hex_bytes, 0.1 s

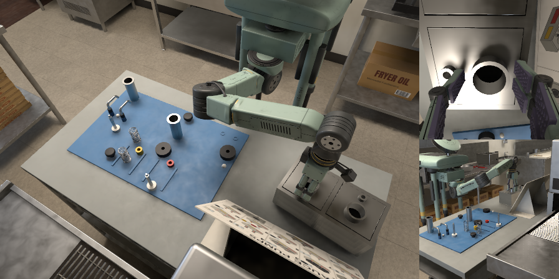R 250 737 368, 1 100 0, -62 1 -78, 68. Base. Camera 1774, -4 81 59, 100 5 0

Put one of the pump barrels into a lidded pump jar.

8017FF77F8008008006DF800800800
